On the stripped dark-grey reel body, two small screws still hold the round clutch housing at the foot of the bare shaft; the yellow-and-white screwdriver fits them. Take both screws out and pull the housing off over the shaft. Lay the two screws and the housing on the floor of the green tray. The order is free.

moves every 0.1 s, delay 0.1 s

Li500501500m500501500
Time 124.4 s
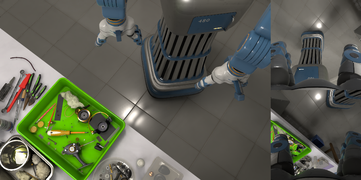C572 R487659348500600500599500514115t500428616i515570617m485570617e497547398 L571665311500600500401500486115t500572616i515429617m485429617e603569368

R498499498500505500500t500505500i500494500m500494500 L502500507504500502500t500495500i500506500m500506500
R495498493500512500500t500511500i500488500m500488500 L505500518510501506500t500488500i500512500m500512500
R492498488500518500500t500511500i500489500m500489500 L508500528516503511500t500488500i500511500m500511500
R489497485500524500500t500510499i500490499m500490499 L509500536520503515500t500490499i500511499m500511499
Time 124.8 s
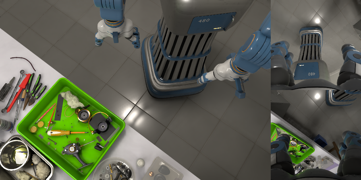C572 R485659346500600500600500501104t500436617i515562618m485562618e497547397 L573665316494599510401495487104t500564617i515438618m485438618e607569367

R488497483500527500500t500510499i500490499m500490499 L507499538521503518500t500490499i500511499m500511499
R487497483500528500500t500511500i500489500m500489500 L503499537520503520500t500489500i500511500m500511500
R487497483500528500500t500511500i500488500m500488500 L500499533518502523500t500488500i500512500m500512500
R487497483500528500500t500512500i500488500m500488500 L498499529515500525500t500488500i500512500m500512500
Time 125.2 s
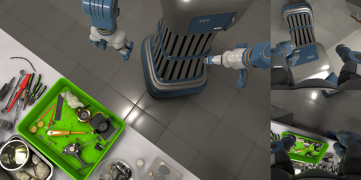C572 R480658338500600500592500461080t500448616i515550618m485550618e495550393 L575665332469587539405471487079t500552616i515450617m485450617e623571364

R488496483500528500500t500511500i500488500m500488500 L497495525513499526500t500488500i500512500m500512500
R488496483500528501500t500512500i500488500m500488500 L496489520511498527500t500498500i500502500m500502500
R487497483500528501500t500512500i500488500m500488500 L496484514508496528500t500492499i500507499m500507499
R487497483499527500500t500512500i500487500m500487500 L496480509505494528500t500496500i500504500m500504500e542521503
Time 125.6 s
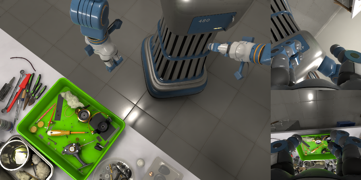C572 R474656330500600501567501426054t500461616i515537618m485537618e495553387 L574662342438560551423440477060t500542616i515460617m485460617e640578362

R487496483499527500500t500513500i500487500m500487500 L498477504503492528500t500494499i500504499m500504499
R487496483500528500500t500504499i500497499m500497499 L501475500502491527500t500489497i500509498m500509498
R488497483500528500500t500510496i500492497m500492497 L503474496500489526500t500498500i500502500m500502500
R487497483500528500500t500504500i500496500m500496500 L505473492498487526500t500502501i500499501m500499501
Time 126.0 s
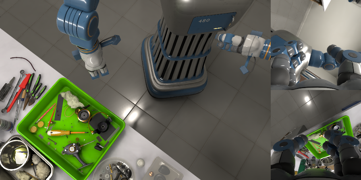C572 R469655323500600500530500405032t500472616i515526617m485526617e494556382 L573652343414527543457416468044t500533615i515467616m485467616e657587364

R487497483500528500500t500505499i500495499m500495499 L508473489496485525500
R488497483500528500500t500499501i500500501m500500501 L511474486495484523500
R488497483499528501500t500502499i500498499m500498499 L515476484494482522500
R487497483499527501500t500506497i500495498m500495498 L518477482493481520500
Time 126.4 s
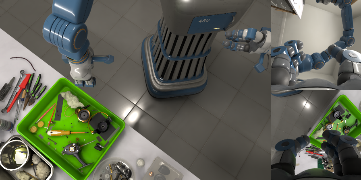C572 R463653315500600500487501401024t500476615i515523617m485523617e494561375 L577640337402496521497405469049t500537616i515465617m485465617e672595371

R488496484500526500500t500501500i500499500m500499500 L520479483493480518500e529527521
R489497485500525500500t500502499i500498499m500498499 L521481483493480516500e527528522
R491498488500520500500t500503499i500497499m500497499 L518485486494484512500e519523517
R493498492500514500500t500497502i500502501m500502501 L512490490496489508500e512516512
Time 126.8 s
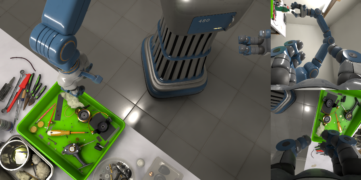C572 R458652308500600500450500413019t500479614i515520616m485520616e495566369 L586631330404472494529406484050t500537616i515465617m485465617e684606380

R495499495500508500500 L507495495498493505500
hold
Ri500502501m500502501
hold
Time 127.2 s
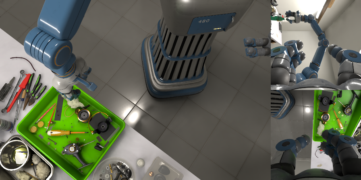C572 R456652306500600501441501419023t500477616i515522617m485522617e494570367 L589630328407466487535407489050t500537616i515465617m485465617e688611383

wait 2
L500500500
R500503501 L500503500
R500509501e500506501 L500509500e500509500
R500515500e500514501 L500515500e500516500
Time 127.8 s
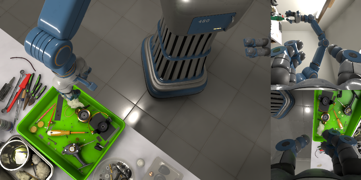C572 R456652306500600500442501419024t500476616i515522617m485522617e494570367 L589630328407466487535407489050t500537616i515465617m485465617e688612383

R500520500e500519500 L500520500e500520500
R500524500e500520499 L500524501e500522499
R500521500e500519500 L500521501e500520499
R500518501e500518501 L500518500e500518500
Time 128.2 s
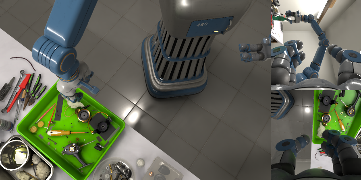C572 R456661306500600500442500419024t500476616i515522617m485522617e494577366 L589639328407466487536407489050t500537616i515465617m485465617e688620383

R500518501e500518501 L500517500e500518500
R500518500e501518501 L500517501e500518500
R500518500e501518500 L500519500e500519500
R500518500e501518501 L500519500e500519500
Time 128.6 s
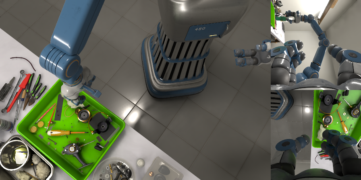C572 R456670306500600500442500419024t500476616i515522617m485522617e494585366 L589647328407466487536407489050t500537616i515465617m485465617e688628383

R500517500e500518501 L500517501e500518500
R500518500e500518501 L500518501e500518500
R500518501e500518501 L500518500e500518500
R500518501e501518501 L500518500e500518500
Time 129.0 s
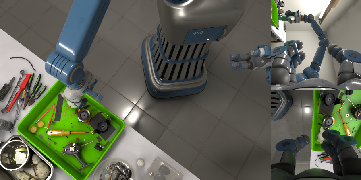C572 R456678306500600500442500419024t500476616i515522617m485522617e494594366 L589656328407466487535407489050t500537616i515465617m485465617e688637383

R500518500e501518501 L500518500e500518500
R500517500e500518501 L500517501e500518500
R500518500e500518501 L500518501e500519500
R500517500e501518501 L500518500e500518500
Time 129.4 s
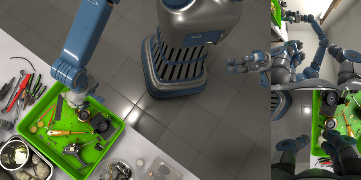C572 R456686306500600500442501419024t500476616i515522617m485522617e494602366 L589664328407466487535407489050t500537616i515465617m485465617e688645383

R500517501e501518501 L500517500e500518500
R500515500e501517502 L500514500e500516501
R500510500e501513502 L500510501e500512501
Re501506501 Le500506501
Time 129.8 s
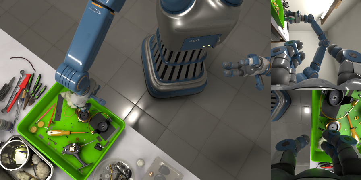C572 R457694306500600500442501419024t500476616i515522617m485522617e494610366 L589671328407466487535407489050t500537616i515465617m485465617e688653383

hold
hold
hold
hold
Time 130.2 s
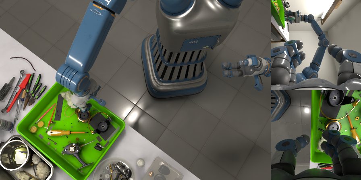C572 R457694306500600500442500419024t500476616i515522617m485522617e494611367 L589672328407466487535407489050t500537616i515465617m485465617e688654383

R500508502
R500515504499501500500
R500521506
R500524506
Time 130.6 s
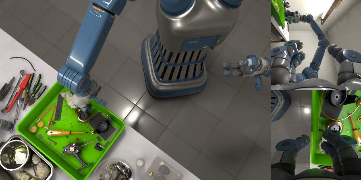C572 R456698306500600500441500419024t500476616i515522617m485522617e494612366 L589672328407466487535407489050t500537616i515465617m485465617e688654383

R500525505
R500523503
R500517502
R500511501
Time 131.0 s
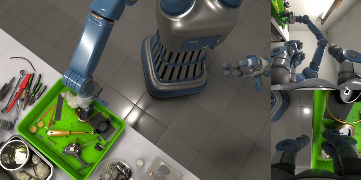C572 R456709308500600500441500419024t500476616i515522617m485522617e493615365 L589672328407466487535407489050t500537616i515465617m485465617e688654383

R500505500
R500501500
hold
hold
Rt500503500i500498500m500498500
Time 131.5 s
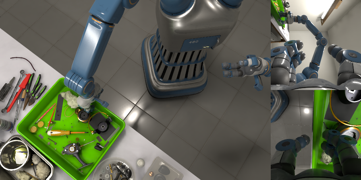C572 R456712309500600500441500419024t500476616i515522617m485522617e492617364 L589672328407466487535407489050t500537616i515465617m485465617e688654383

Rt500505500i500495500m500495500
Rt500505500
Rt500505500i500495500m500495500
Rt500505500i500495500m500495500
Rt500505500i500495500m500495500
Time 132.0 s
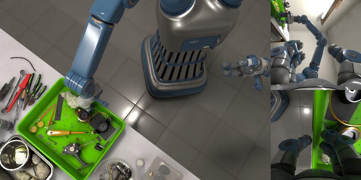C572 R456712309500600500441500419015t500481616i515518617m485518617e492616364 L589672328407466487535407489050t500537616i515465617m485465617e688654383

Rt500505500i500493502m500493502
Rt500506500i500493502m500493502
Rt500506499i500492500m500492500
Rt500503498i500494498
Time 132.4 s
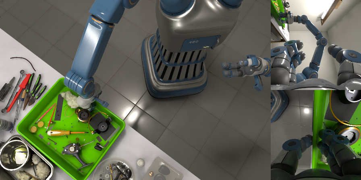C572 R456712309500600500441500419005t500486617i515514620m485514620e492616364 L589672328407466487535407489050t500537616i515465617m485465617e688654383

Rt500508494i500491494m500491494
Rt500514489i500487491m500488491
Rt500516489i500487491m500487491
R500499501t500514490m500488492
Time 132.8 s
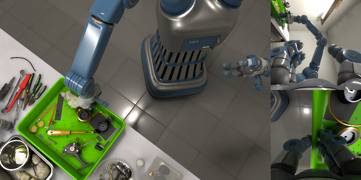C572 R456712309500600499441500419001t500487616i515510619m485510619e492616364 L589672328407466487535407489050t500537616i515465617m485465617e688654383

hold
hold
R500499501501500500500
hold
